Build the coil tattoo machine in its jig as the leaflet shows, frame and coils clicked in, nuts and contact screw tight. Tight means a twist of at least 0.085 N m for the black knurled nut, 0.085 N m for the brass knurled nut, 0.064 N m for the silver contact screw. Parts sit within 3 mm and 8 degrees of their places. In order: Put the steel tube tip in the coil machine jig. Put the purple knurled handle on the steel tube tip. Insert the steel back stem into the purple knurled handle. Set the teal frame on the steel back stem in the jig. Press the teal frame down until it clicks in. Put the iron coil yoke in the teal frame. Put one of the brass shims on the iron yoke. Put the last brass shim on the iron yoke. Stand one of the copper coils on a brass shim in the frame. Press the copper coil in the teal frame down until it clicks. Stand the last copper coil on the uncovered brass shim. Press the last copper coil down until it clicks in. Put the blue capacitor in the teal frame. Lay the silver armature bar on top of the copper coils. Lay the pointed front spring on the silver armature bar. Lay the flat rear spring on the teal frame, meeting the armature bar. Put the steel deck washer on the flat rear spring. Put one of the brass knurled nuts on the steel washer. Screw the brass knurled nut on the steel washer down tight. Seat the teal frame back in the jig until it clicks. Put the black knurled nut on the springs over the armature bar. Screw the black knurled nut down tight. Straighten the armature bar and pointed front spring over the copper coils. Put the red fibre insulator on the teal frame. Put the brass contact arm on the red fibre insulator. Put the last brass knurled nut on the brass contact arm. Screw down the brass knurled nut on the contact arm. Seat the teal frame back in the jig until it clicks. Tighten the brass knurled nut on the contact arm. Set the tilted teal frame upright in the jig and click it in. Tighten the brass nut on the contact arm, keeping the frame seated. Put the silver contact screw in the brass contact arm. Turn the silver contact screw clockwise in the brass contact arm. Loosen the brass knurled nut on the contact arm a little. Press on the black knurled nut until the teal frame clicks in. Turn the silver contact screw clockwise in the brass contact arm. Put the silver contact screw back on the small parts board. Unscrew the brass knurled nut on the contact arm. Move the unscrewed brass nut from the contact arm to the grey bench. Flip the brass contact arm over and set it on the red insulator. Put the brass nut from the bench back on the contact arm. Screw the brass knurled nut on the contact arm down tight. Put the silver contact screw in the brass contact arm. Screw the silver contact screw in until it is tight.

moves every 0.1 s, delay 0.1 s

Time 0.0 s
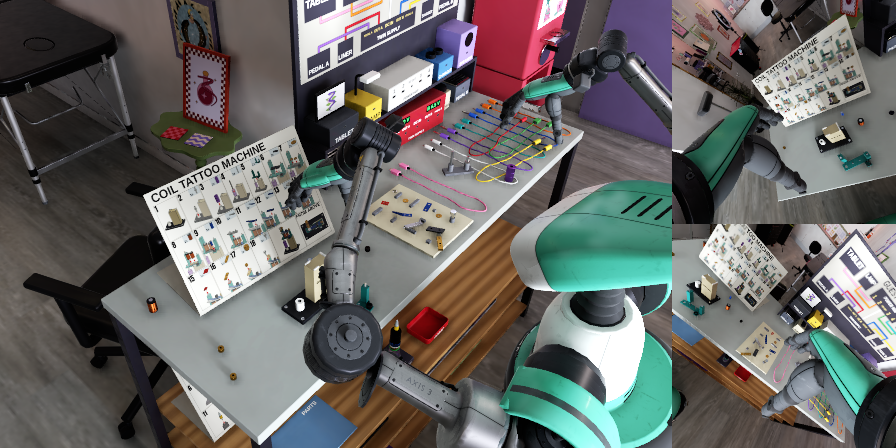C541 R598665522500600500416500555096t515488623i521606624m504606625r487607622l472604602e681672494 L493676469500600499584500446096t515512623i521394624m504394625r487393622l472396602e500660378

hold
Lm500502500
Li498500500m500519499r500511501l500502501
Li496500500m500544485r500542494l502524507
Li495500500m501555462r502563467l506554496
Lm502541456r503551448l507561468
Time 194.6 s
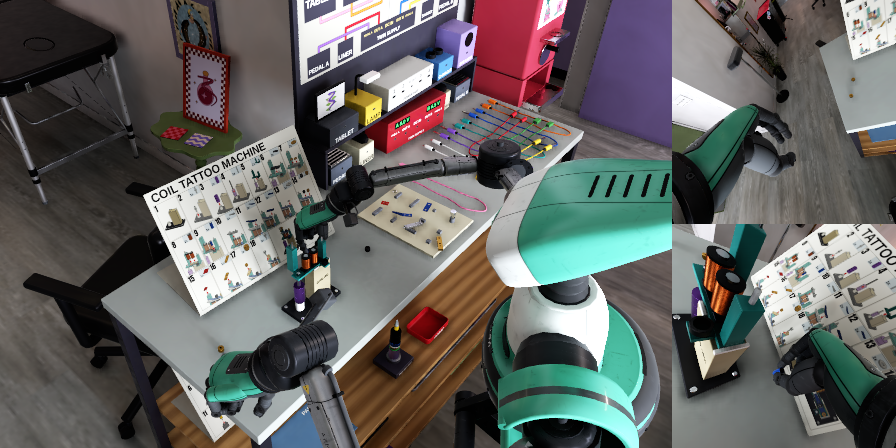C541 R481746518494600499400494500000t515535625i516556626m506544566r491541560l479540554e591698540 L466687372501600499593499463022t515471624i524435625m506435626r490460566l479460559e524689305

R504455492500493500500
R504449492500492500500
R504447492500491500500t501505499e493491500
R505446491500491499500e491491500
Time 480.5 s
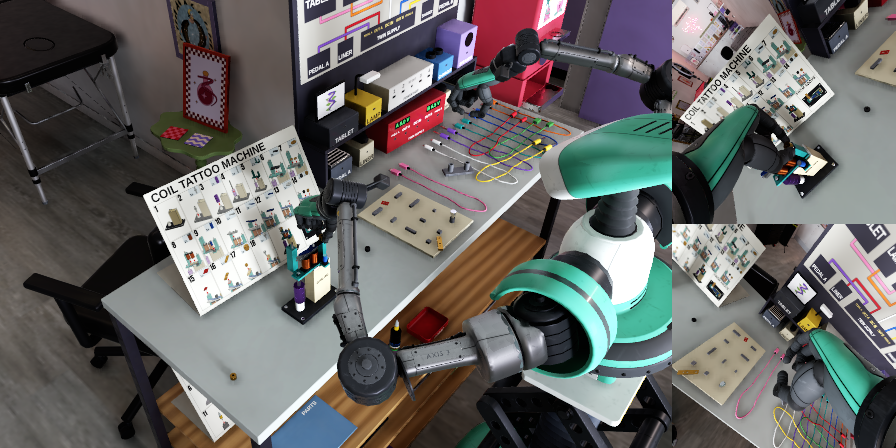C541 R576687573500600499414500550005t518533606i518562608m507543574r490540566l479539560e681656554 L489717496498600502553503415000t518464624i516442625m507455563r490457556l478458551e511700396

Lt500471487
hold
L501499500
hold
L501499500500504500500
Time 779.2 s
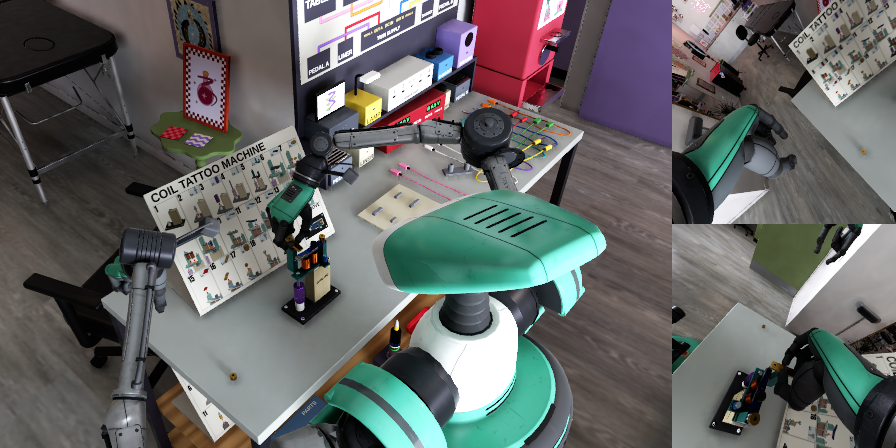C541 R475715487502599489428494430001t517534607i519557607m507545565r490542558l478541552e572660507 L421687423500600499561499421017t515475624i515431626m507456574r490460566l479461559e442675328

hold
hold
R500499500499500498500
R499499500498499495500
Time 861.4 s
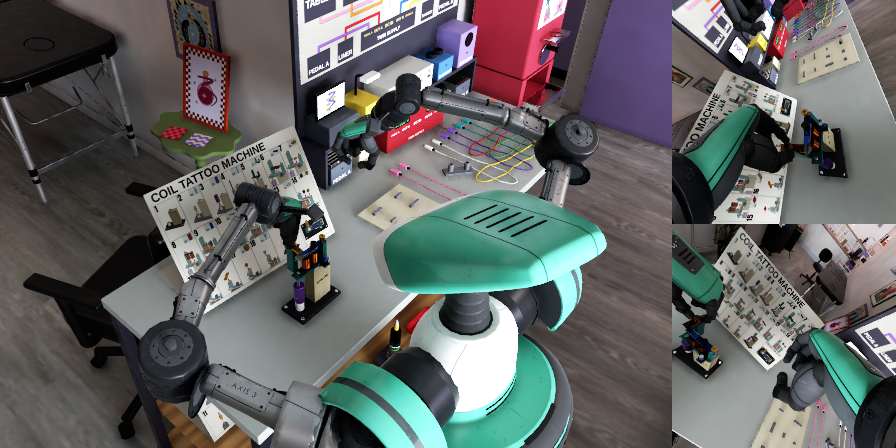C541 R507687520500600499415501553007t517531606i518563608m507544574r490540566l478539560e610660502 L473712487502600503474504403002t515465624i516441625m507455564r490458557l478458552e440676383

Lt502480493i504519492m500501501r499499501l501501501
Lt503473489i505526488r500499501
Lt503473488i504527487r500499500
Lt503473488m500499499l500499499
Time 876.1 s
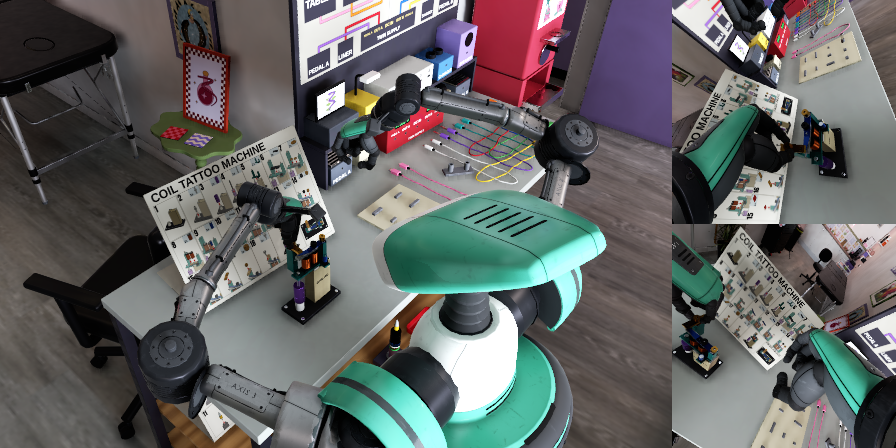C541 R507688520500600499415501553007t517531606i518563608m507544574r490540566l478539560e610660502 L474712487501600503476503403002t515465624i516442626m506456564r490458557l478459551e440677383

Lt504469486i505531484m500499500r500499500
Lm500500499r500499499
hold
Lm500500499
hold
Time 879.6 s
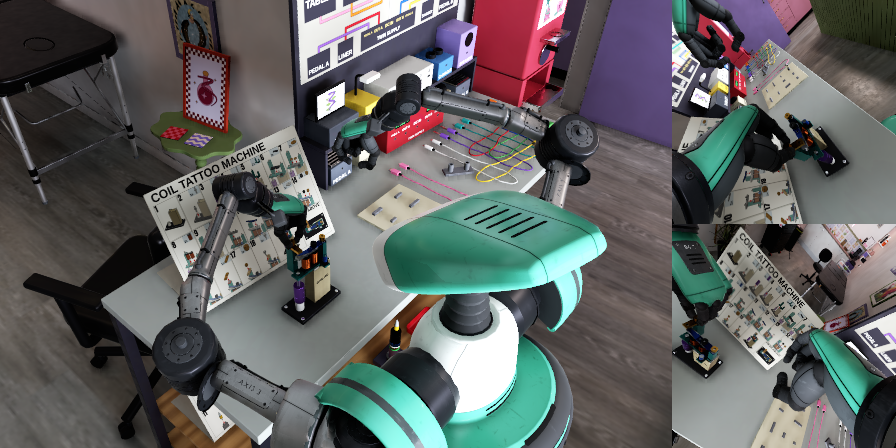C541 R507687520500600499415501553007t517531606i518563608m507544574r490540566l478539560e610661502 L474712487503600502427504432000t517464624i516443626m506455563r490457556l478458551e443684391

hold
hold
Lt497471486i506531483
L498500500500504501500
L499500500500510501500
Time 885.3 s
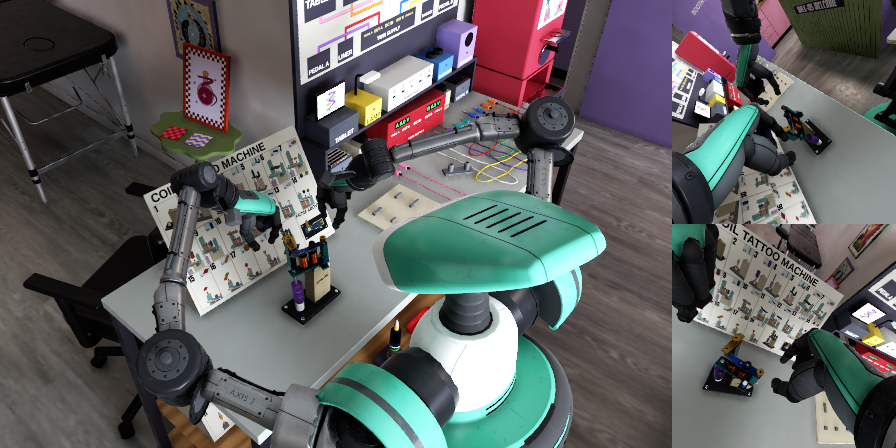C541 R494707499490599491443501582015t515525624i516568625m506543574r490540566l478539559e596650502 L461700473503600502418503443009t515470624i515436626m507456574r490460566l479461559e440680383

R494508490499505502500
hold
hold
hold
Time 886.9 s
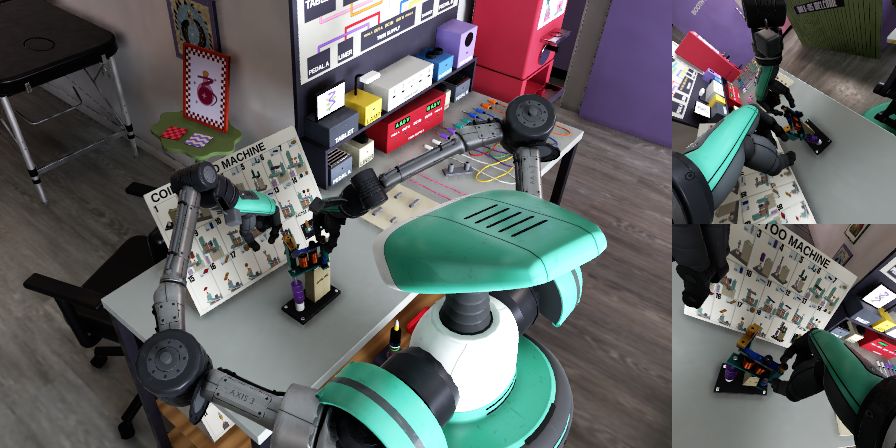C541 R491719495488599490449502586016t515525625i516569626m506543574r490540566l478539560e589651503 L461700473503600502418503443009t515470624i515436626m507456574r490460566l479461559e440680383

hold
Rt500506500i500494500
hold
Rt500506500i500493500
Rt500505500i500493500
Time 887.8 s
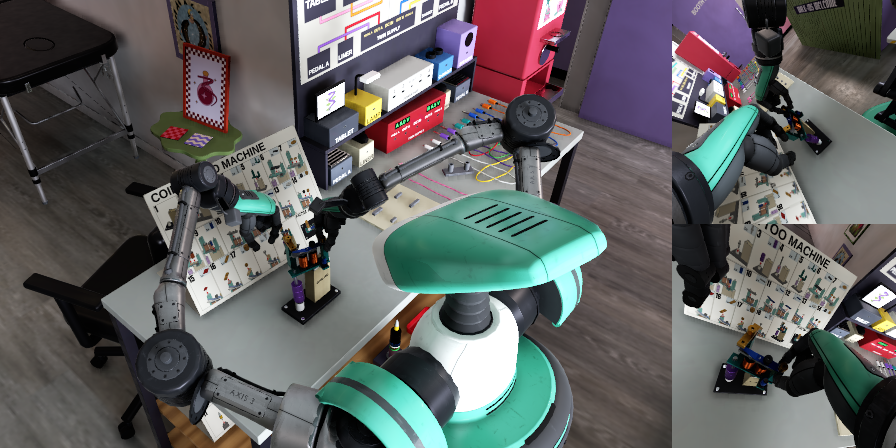C541 R491719495488599491449502586005t515532625i515560626m506543574r490540566l478539560e589651503 L461700473503600502418503443009t515470624i515436626m507456574r490460566l479461559e440680383

Rt501512497i502490497
Rm500500497r500500497l501500497
Rm500500497r500500497l501500498
Rt500510497i501489496m500500497r500500497l501500498
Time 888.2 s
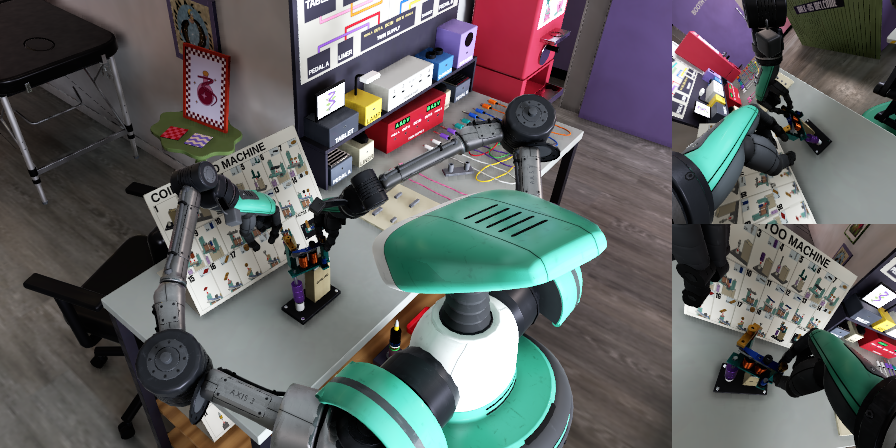C541 R491719494488599491449502586003t515533624i516560626m506544571r490540563l479539556e589651503 L461700473503600502418503443009t515470624i515436626m507456574r490460566l479461559e440680383

Rm500500497r500500497l500500498
hold
Rt501510497m500500497r500501497l500500498
hold
hold
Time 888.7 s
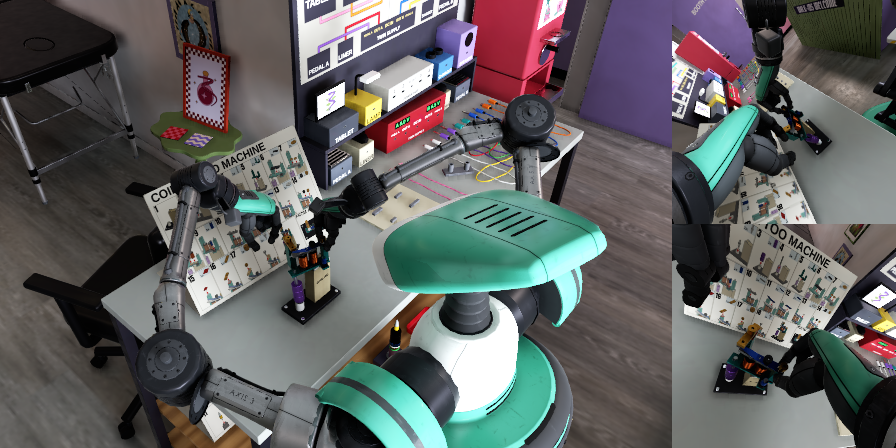C541 R491719495488599491449502586003t515533624i516559625m506544566r491541558l479539553e589651503 L461700473503600502418503443009t515470624i515436626m507456574r490460566l479461559e440680383

Rt501512496i502488496m500500497r499501498l500501499
Rt501513496i502487496
Rm500501498r499501499l500501499
R500499500500499500500m500501499r500502499l500501499
hold
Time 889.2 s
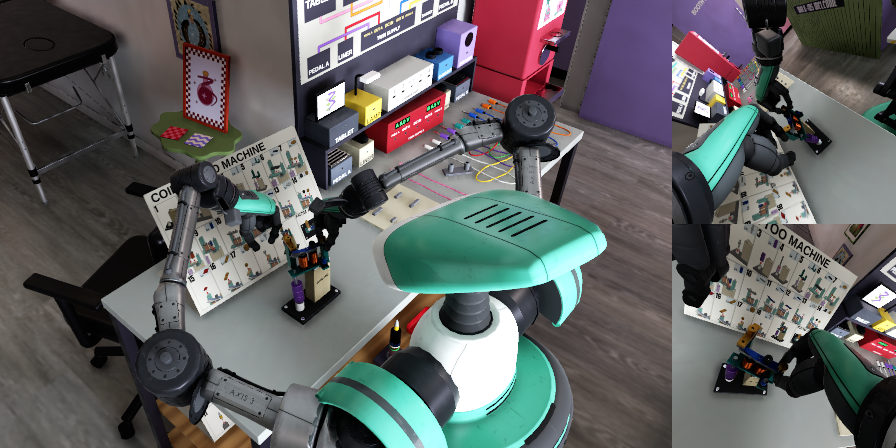C541 R491719494488599491449502586003t515533624i516559626m506544563r490541556l478540552e589651503 L461700473503600502418503443009t515470624i515436626m507456574r490460566l479461559e440680383

R500500500500498500500
hold
R500499500500499501500
R500499500500499501500
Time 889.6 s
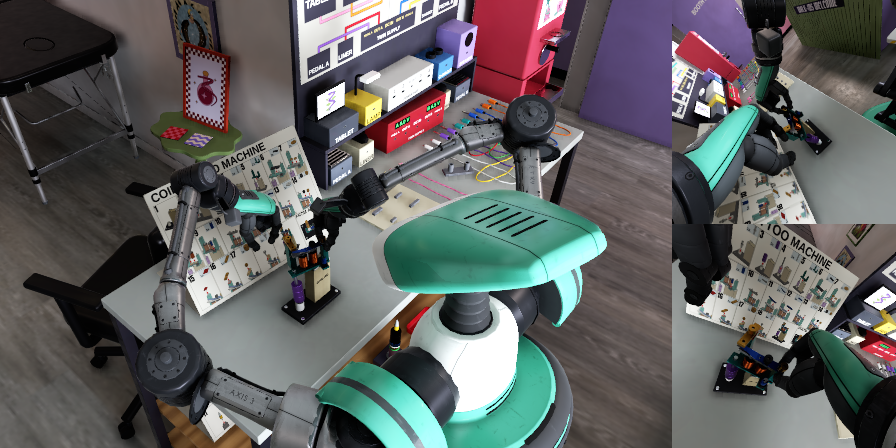C541 R491720495488599490448502585004t515533624i516559626m506545563r490543556l478541551e589651503 L461700473503600502418503443009t515470624i515436626m507456574r490460566l479461559e440680383

hold
R500500500500499500500
R500500500500499500500
R500499500500498500500
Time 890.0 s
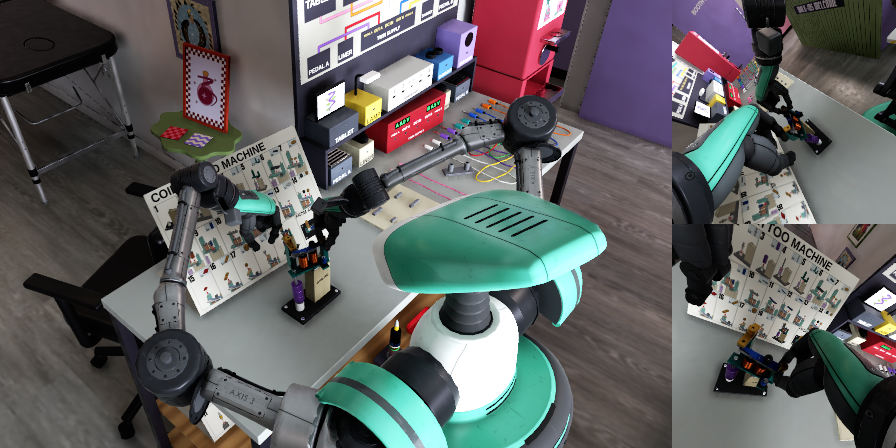C541 R491719495487599490447501585004t515533624i516559626m506545563r490543556l478541551e590651504 L461700473503600502418503443009t515470624i515436626m507456574r490460566l479461559e440680383

hold
R500499500500499500500
R500500500500499500500
hold
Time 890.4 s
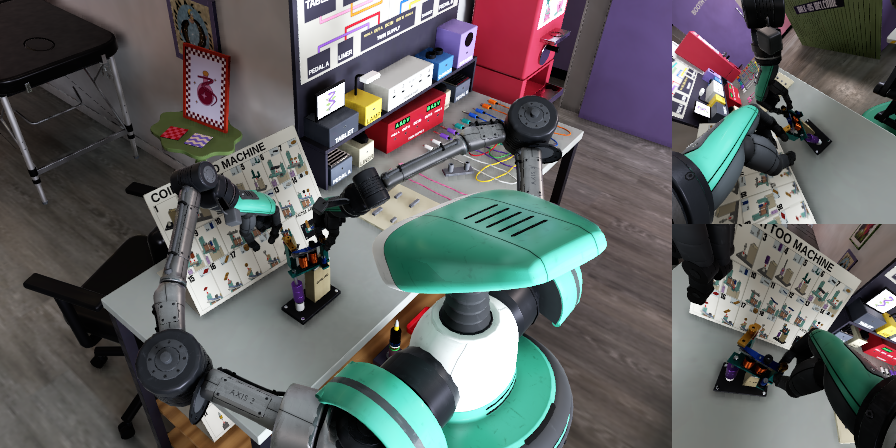C541 R491719495487599490445501583004t515533624i516559626m506545563r490543556l478541551e591652504 L461700473503600502418503443009t515470624i515436626m507456574r490460566l479461559e440680383

R500500500500499500500
R500499500500498500500
hold
R500499501
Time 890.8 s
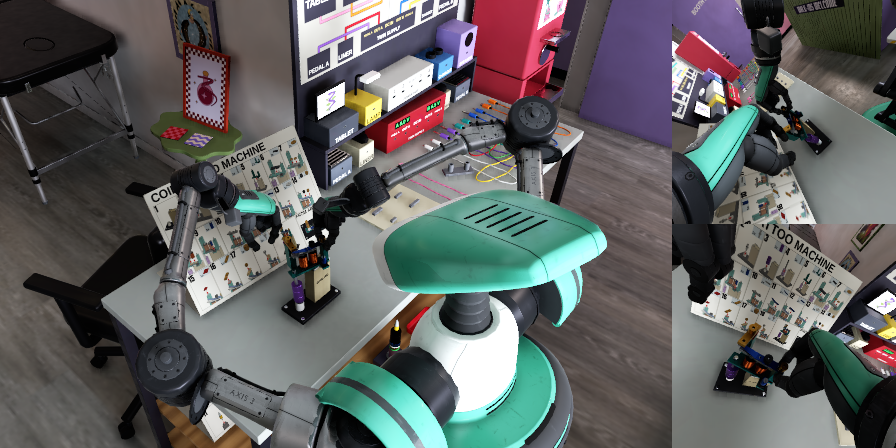C541 R491719495488599490444501583004t515533624i516559626m506545563r490543556l478541551e591652504 L461700473503600502418503443009t515470624i515436626m507456574r490460566l479461559e440680383

R500499501500499501500
hold
R500500499500500500500
hold
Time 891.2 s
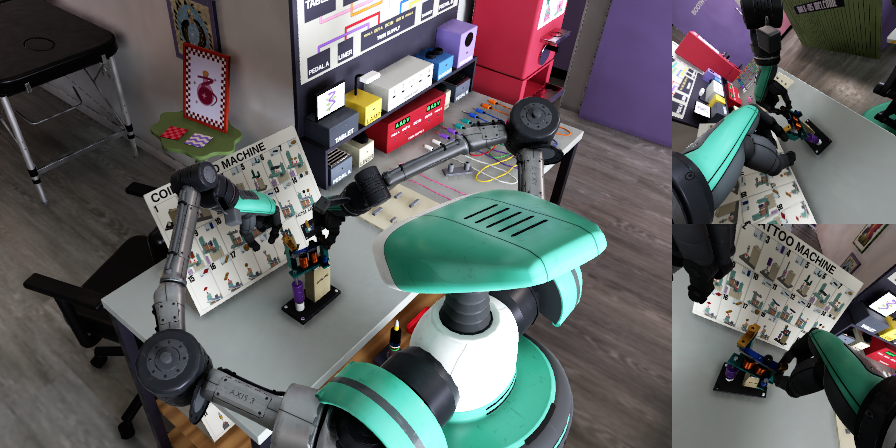C541 R491719495487599490442501582004t515533624i516559626m506545563r490543556l478541551e592653504 L461700473503600502418503443009t515470624i515436626m507456574r490460566l479461559e440680383

hold
hold
hold
hold
R500499499500499500500t502515495i503484494l500501500
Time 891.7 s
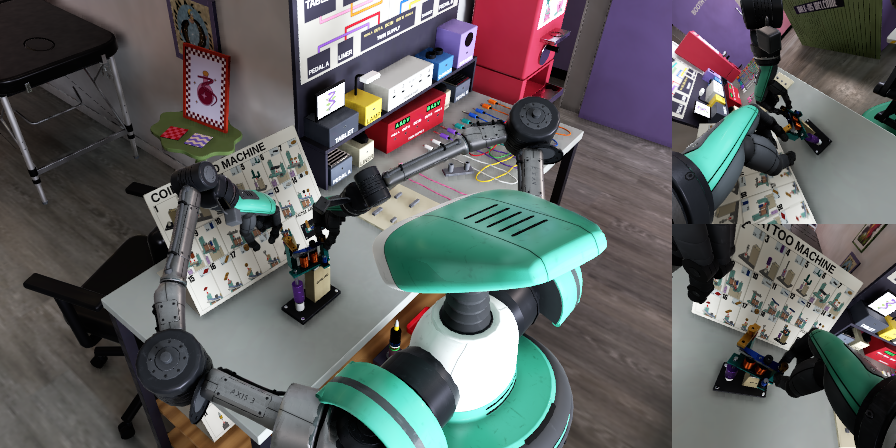C541 R491719495487599490443501582004t515533624i516559626m506545563r490543556l478541551e591652504 L461700473503600502418503443009t515470624i515436626m507456574r490460566l479461559e440680383

hold
R499500499500498500500
hold
R500499500500499501500
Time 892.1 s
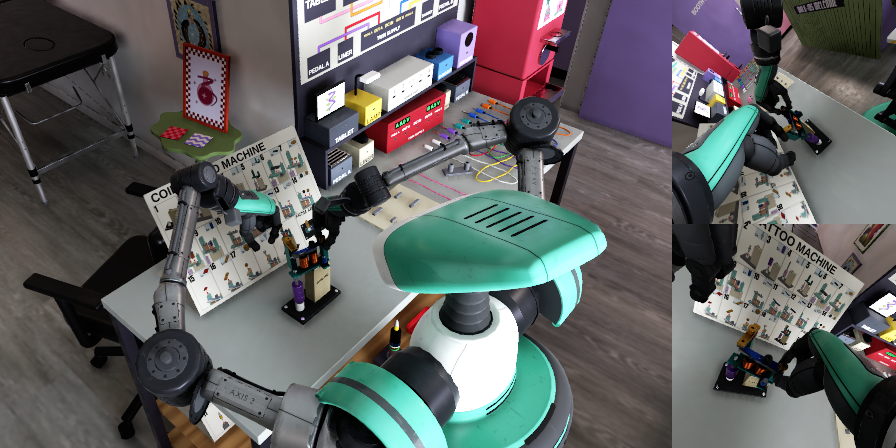C541 R490719495487599489441501581003t516534624i516559626m506545563r490543556l478542551e592653504 L461700473503600502418503443009t515470624i515436626m507456574r490460566l479461559e440680383

R501500500500499501500
hold
R501500500500499500500
R500500500
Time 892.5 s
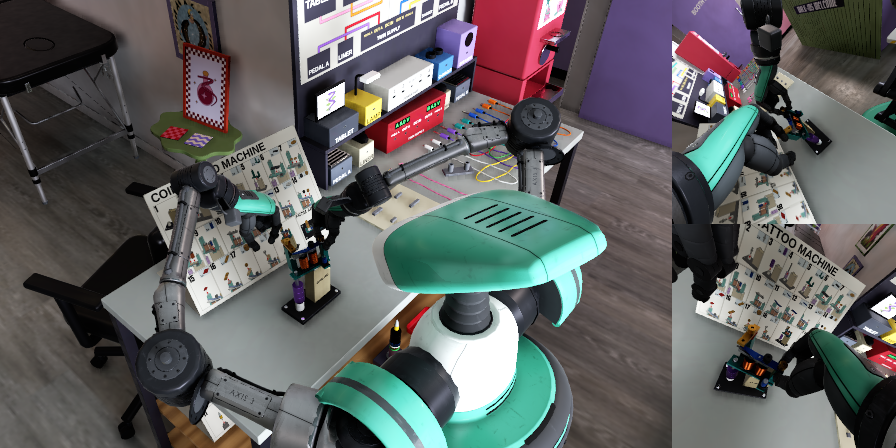C541 R490719495487599489440501580003t516534624i516559626m506545563r490543556l478542551e592653504 L461700473503600502418503443009t515470624i515436626m507456574r490460566l479461559e440680383

R500499500501498500500
hold
R500500500
R500500501500499501500t500515495
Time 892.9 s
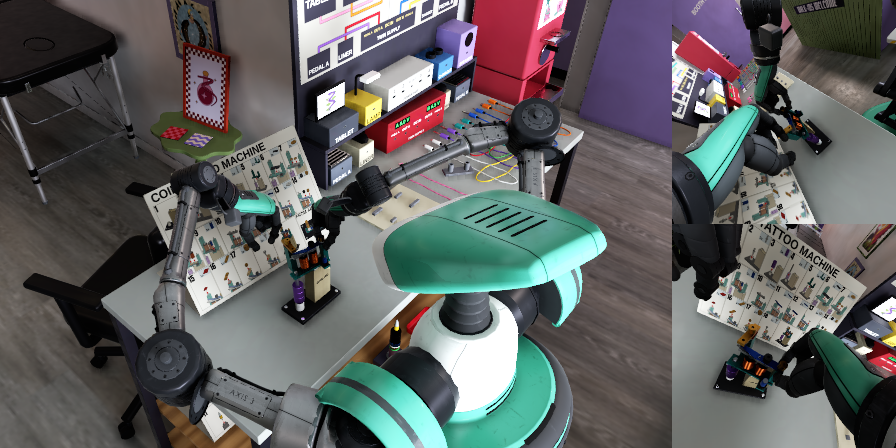C541 R490719495487599490439500579003t516534624i516559626m506545563r490543556l478542551e593653504 L461700473503600502418503443009t515470624i515436626m507456574r490460566l479461559e440680383

hold
hold
R500499500500499500500
R500499500500498500500
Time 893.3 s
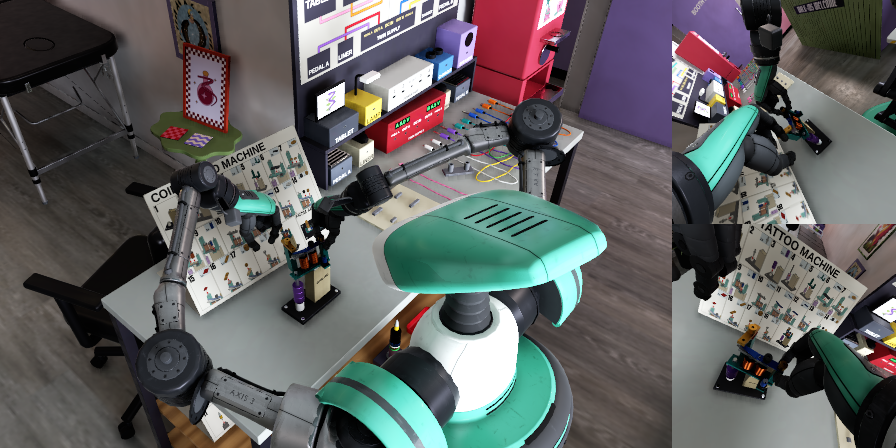C541 R490720495487599489438500579003t516534624i516559626m506545563r490543556l478542551e593654504 L461700473503600502418503443009t515470624i515436626m507456574r490460566l479461559e440680383

hold
R501500500500499501500
R500500500500499501500
hold
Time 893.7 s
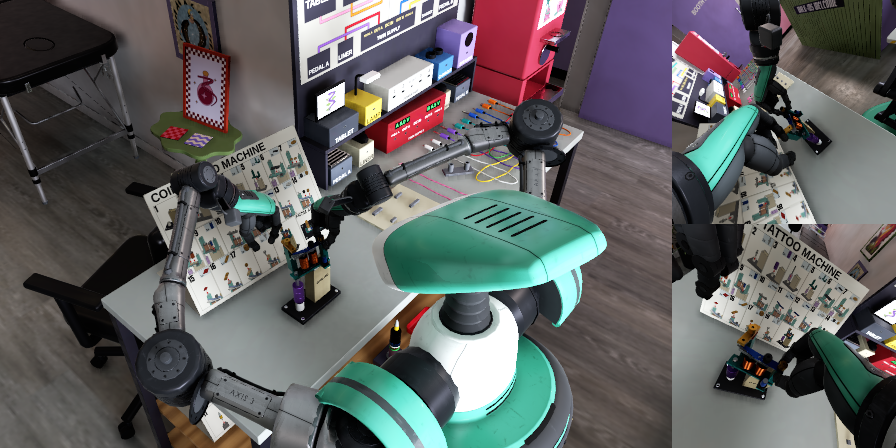C541 R490719495487598489437500577003t516534624i516559626m506545563r490543556l478542551e594654504 L461700473503600502418503443009t515470624i515436626m507456574r490460566l479461559e440680383

R500499500501499500500
hold
R500500500500498500500
R500500500500498501500
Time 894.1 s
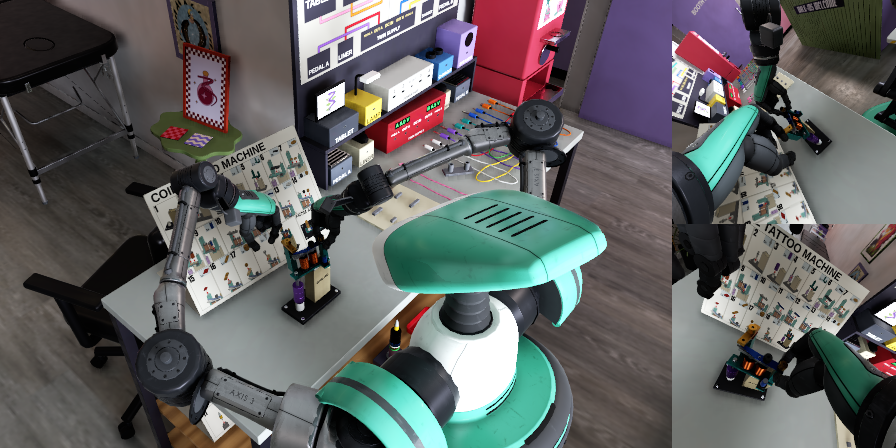C541 R490719495487599489436499577003t516534624i516559626m506545563r490543556l478542551e594654504 L461700473503600502418503443009t515470624i515436626m507456574r490460566l479461559e440680383

hold
hold
R500499500500499500500
hold
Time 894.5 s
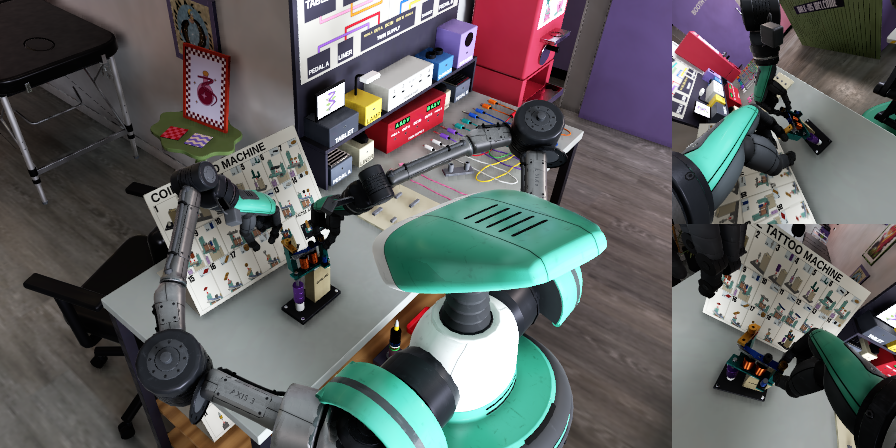C541 R490720496486598489435499576003t516534624i516559626m506545563r490543556l478542551e594655505 L461700473503600502418503443009t515470624i515436626m507456574r490460566l479461559e440680383

R500499501500498500500
hold
R501500500500499501500
hold
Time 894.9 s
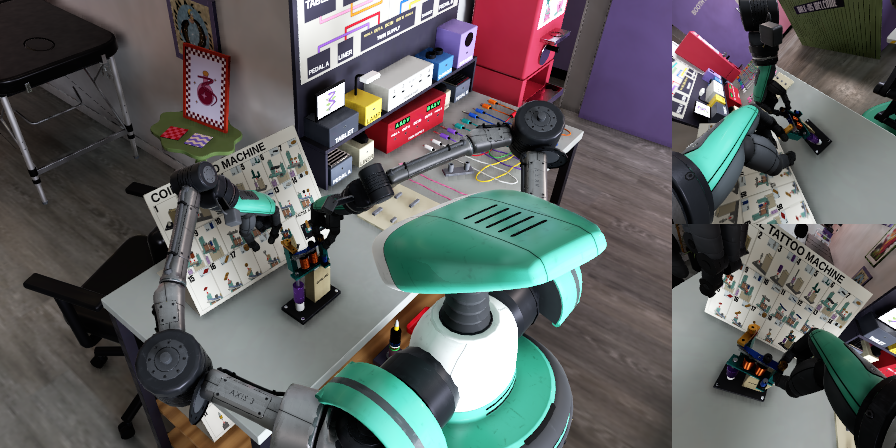C541 R490719496486598489433499574003t516534624i516559626m506545563r490543556l478542551e595655505 L461700473503600502418503443009t515470624i515436626m507456574r490460566l479461559e440680383

hold
hold
Rt500516495i503482493
R500500500500499500500t500517494i503481492
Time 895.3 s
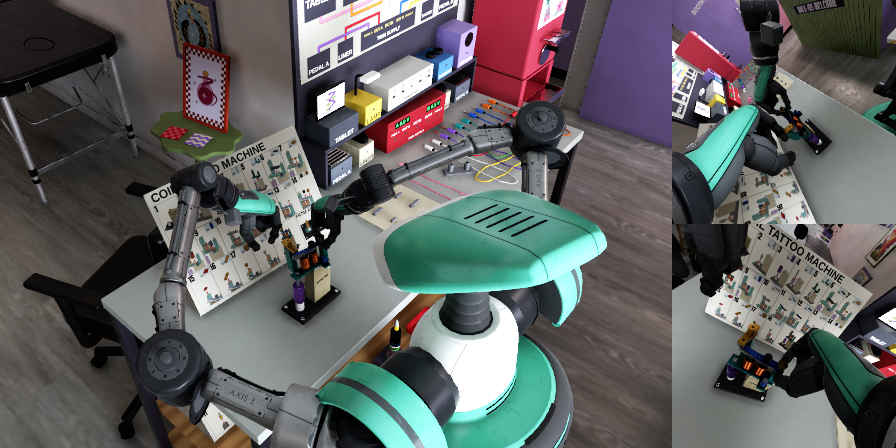C541 R490720496486598489433499574003t516534624i516559626m506545563r490543556l478542551e595655505 L461700473503600502418503443009t515470624i515436626m507456574r490460566l479461559e440680383

hold
R500500501500499500500
R500499501501499500500
R500499500501498501500
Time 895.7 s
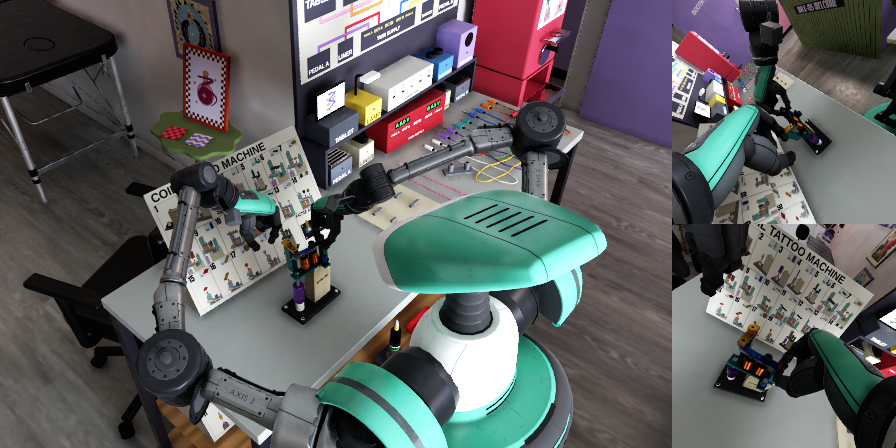C541 R490720496486598488432499573003t516534624i516559626m506545563r490543556l478542551e595655505 L461700473503600502418503443009t515470624i515436626m507456574r490460566l479461559e440680383

R500499500
hold
R500500501500499500500
hold
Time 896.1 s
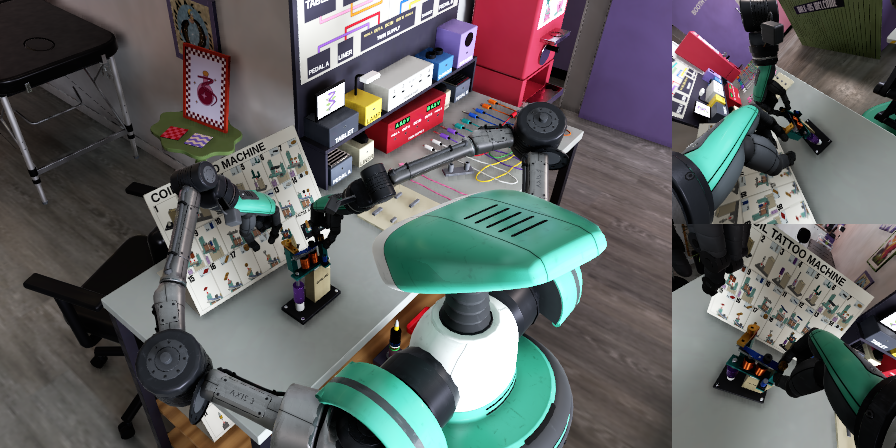C541 R490720496485598489431498572003t516534624i516559626m506545563r490543556l478542551e596656505 L461700473503600502418503443009t515470624i515436626m507456574r490460566l479461559e440680383

R500500500500499500500
R500499500500499501500
R500499500500498501500
hold
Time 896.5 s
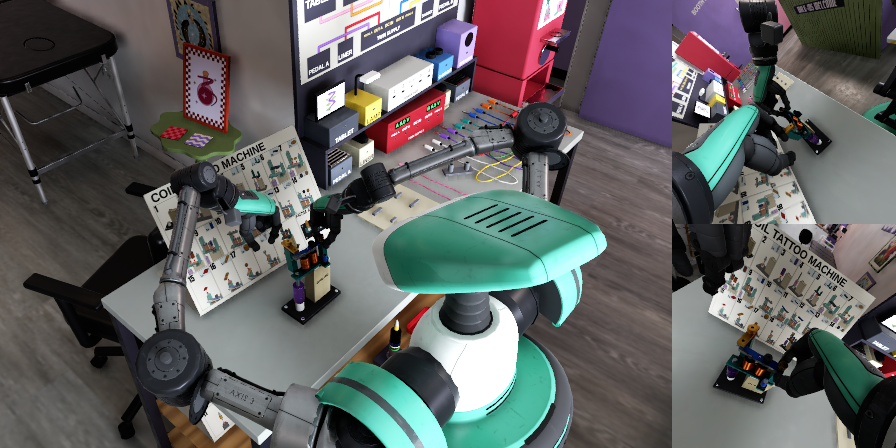C541 R490720496485598488430498571003t516534624i516559626m506545563r490543556l478542551e596656505 L461700473503600502418503443009t515470624i515436626m507456574r490460566l479461559e440680383

R500500501
R500500501500499500500
hold
R500499500500499501500
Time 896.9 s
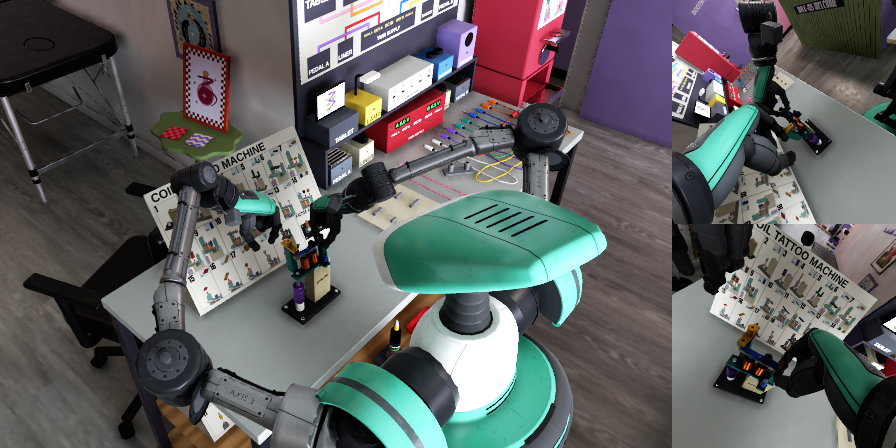C541 R490720496485598488428498570003t516534624i516559626m506545563r490543556l478542551e597657505 L461700473503600502418503443009t515470624i515436626m507456574r490460566l479461559e440680383

R500499500501499501500
hold
R500500501500498500500
hold
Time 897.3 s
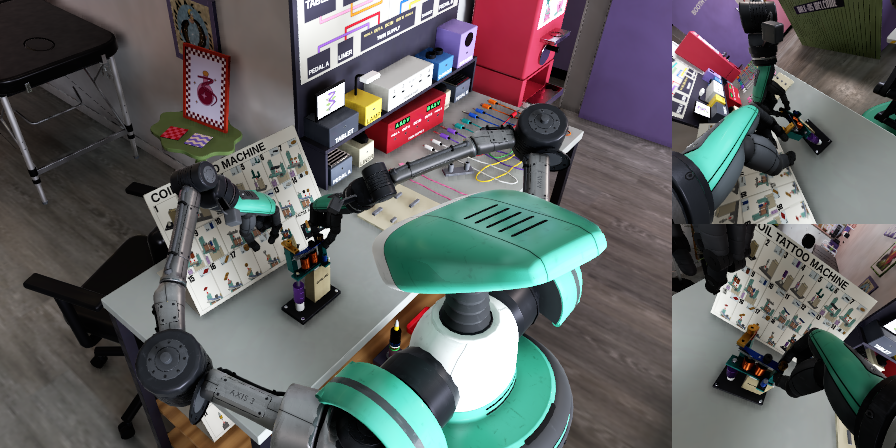C541 R490720496485598488427497568003t516534624i516559626m506545563r490543556l478542551e597657505 L461700473503600502418503443009t515470624i515436626m507456574r490460566l479461559e440680383

hold
R500499500500499501500
hold
R500500500501499501500
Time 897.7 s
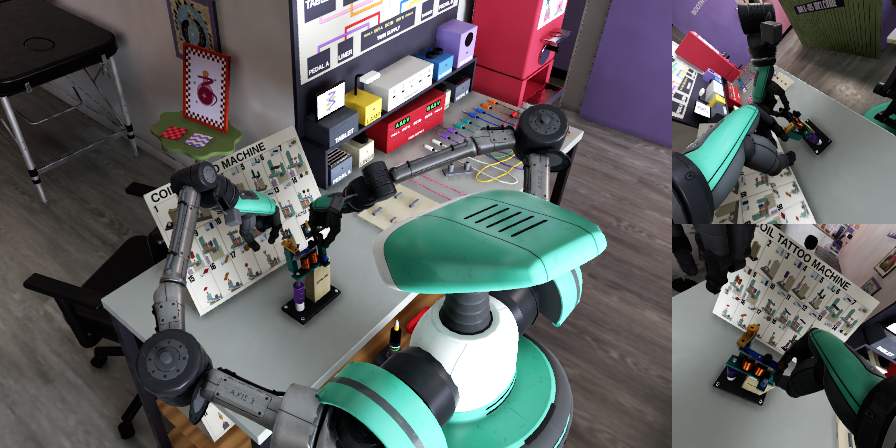C541 R489720497485598488426497567003t516534624i516559626m506545563r490543556l478542551e597657505 L461700473503600502418503443009t515470624i515436626m507456574r490460566l479461559e440680383

R500500501501499500500
R500500501500499500500
R500499500500499500500
R500499500500499501500
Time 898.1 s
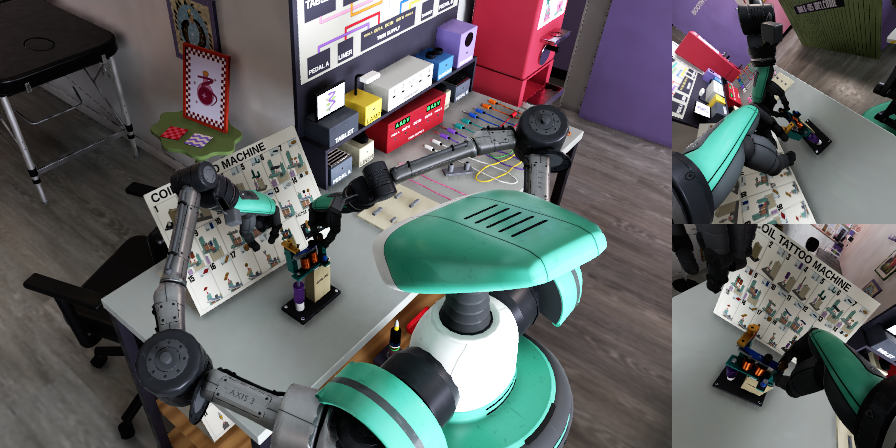C541 R489720497485598488425497567003t516534624i516559626m506545563r490543556l478542551e598657505 L461700473503600502418503443009t515470624i515436626m507456574r490460566l479461559e440680383

R500499500500498501500
R500500501
hold
R500500501501499500500
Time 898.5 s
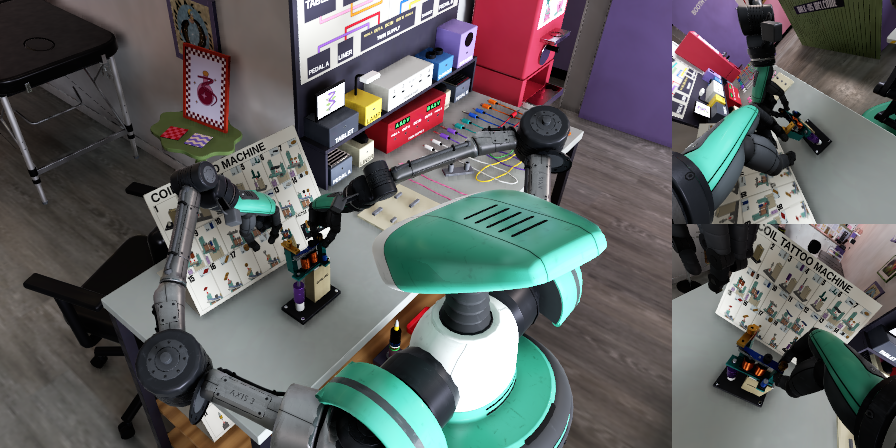C541 R489720497484598487424496565003t516534624i516559626m506545563r490543556l478542551e598658505 L461700473503600502418503443009t515470624i515436626m507456574r490460566l479461559e440680383

hold
R500499500500499501500
R500499500500499501500
hold
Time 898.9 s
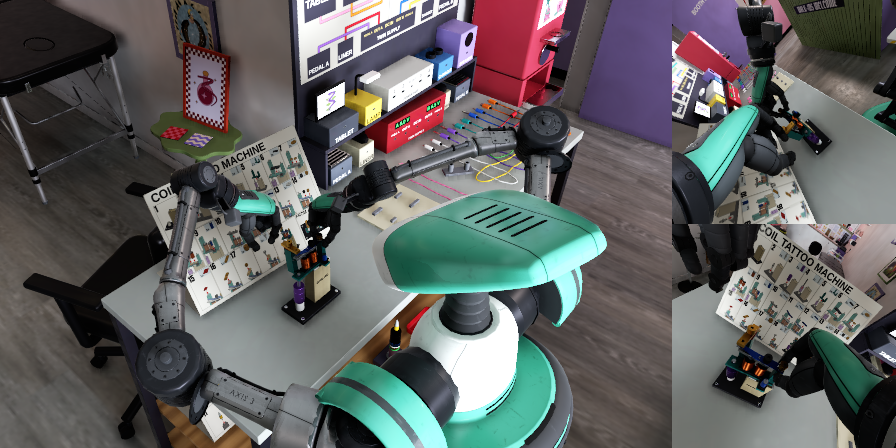C541 R489720497484598488423496564003t516534624i516559626m506545563r490543556l478542551e598658505 L461700473503600502418503443009t515470624i515436626m507456574r490460566l479461559e440680383

R500500501500499500500
R499500501500498500500
hold
hold
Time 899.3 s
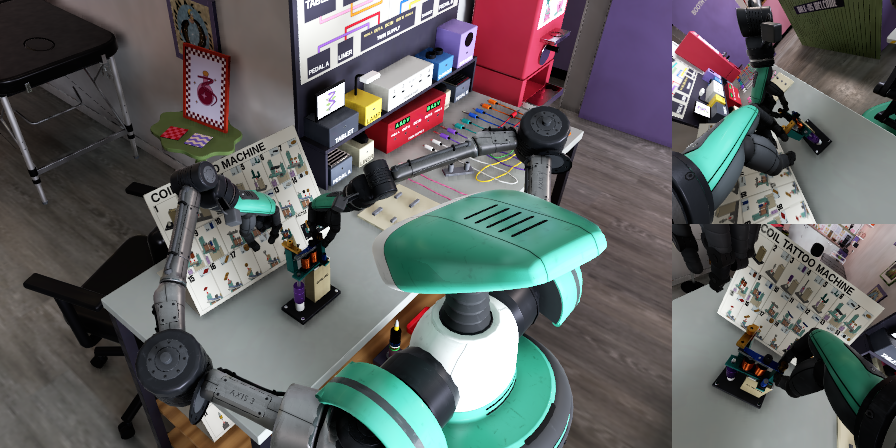C541 R489720497484598487422496563003t515534624i516559626m506545563r490543556l478542551e598658505 L461700473503600502418503443009t515470624i515436626m507456574r490460566l479461559e440680383

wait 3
R501499499500500501500
hold
R501500500501501501500
R501500500501501501500t502517494
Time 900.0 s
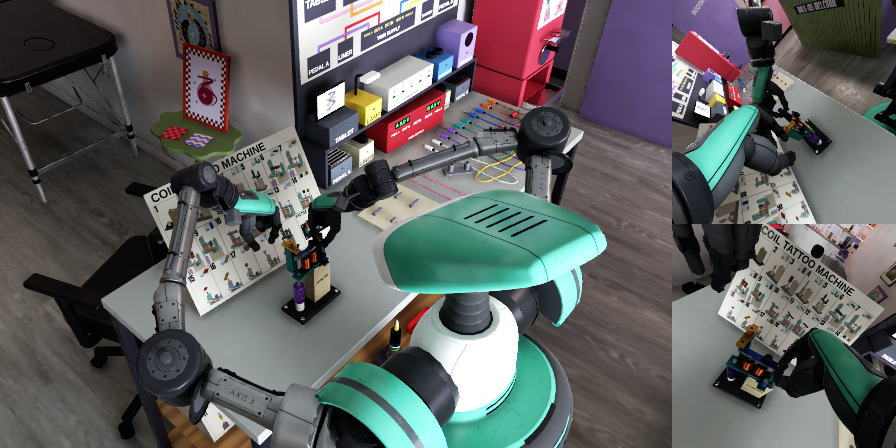C541 R489720497484598487422495563003t515534624i516559626m506545563r490543556l478542551e599659505 L461700473503600502418503443009t515470624i515436626m507456574r490460566l479461559e440680383

hold
R501500499500501501500
hold
R501500500501501501500
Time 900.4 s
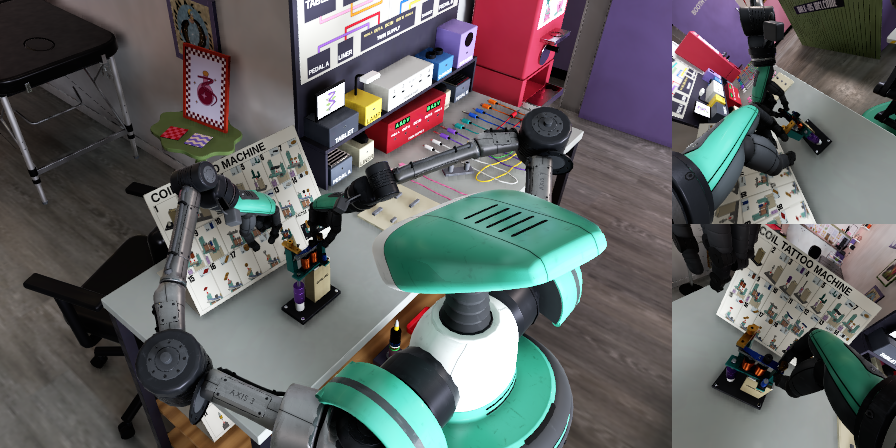C541 R489720497482598488423494564003t515534624i516559626m506545563r490543556l478542551e599659505 L461700473503600502418503443009t515470624i515436626m507456574r490460566l479461559e440680383

hold
R501500499500501501500
R501500499500501501500
hold
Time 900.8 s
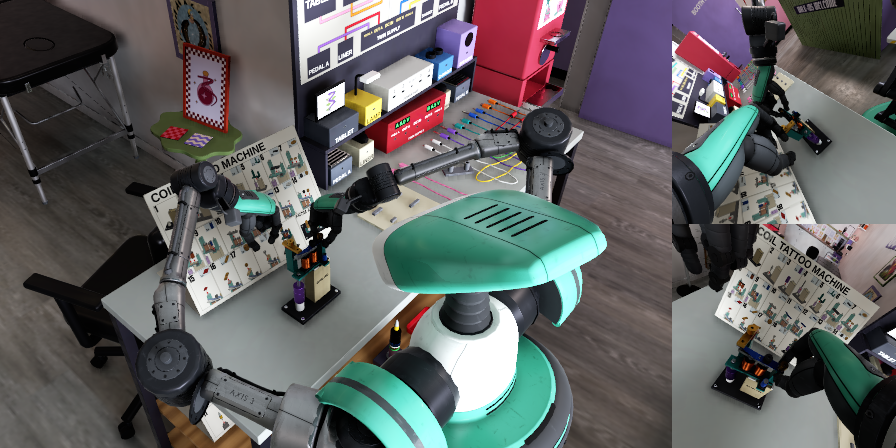C541 R489720497481598489424493565003t515534624i516559626m506545563r490543556l478542551e600659505 L461700473503600502418503443009t515470624i515436626m507456574r490460566l479461559e440680383

R501500499501501501500
hold
R501500499500501501500
R501500500
